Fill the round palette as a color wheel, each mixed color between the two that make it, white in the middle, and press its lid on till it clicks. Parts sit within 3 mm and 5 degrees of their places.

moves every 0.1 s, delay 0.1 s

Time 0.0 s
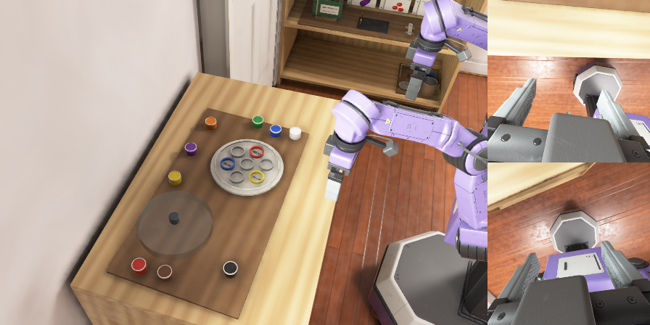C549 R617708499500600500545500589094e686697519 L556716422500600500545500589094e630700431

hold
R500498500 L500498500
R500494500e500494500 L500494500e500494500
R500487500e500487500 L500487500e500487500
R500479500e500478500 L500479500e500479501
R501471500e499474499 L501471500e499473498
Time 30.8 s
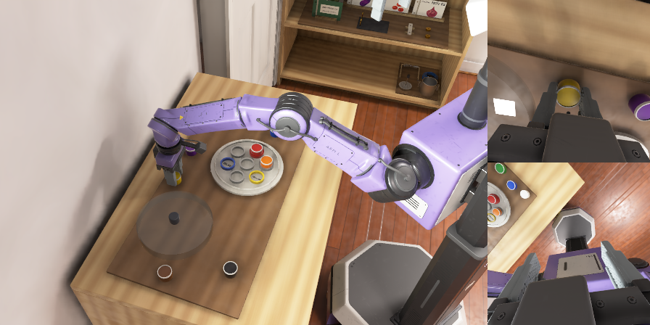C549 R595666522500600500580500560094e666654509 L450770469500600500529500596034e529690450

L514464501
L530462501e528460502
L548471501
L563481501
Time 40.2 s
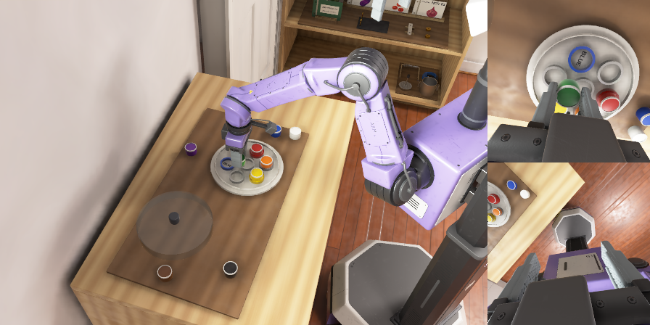C549 R595665522500600500580500560094e666654509 L497758474500600501529499596034e564658449

hold
hold
hold
L500500500
hold
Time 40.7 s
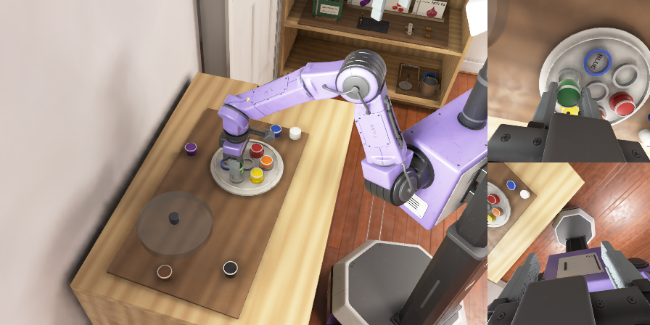C549 R595666522500600500580500560094e666654509 L496759470500600500529500596034e562658446

L500505500
L500513500
L500520500
L500523500
L500519500
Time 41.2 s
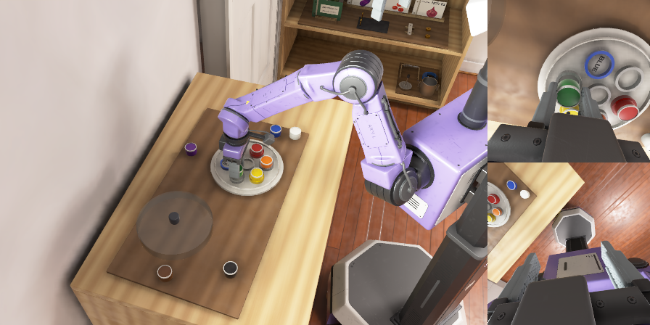C549 R595666522500600500580500560094e666654509 L496763470500600500529500596034e561659447

hold
hold
hold
hold
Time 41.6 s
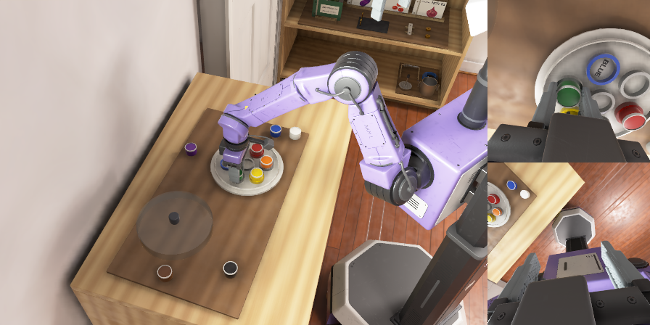C549 R595666522500600500580500560094e666654509 L496767470500600500529500596034e559660448

hold
L500500500500500500515
hold
hold
hold
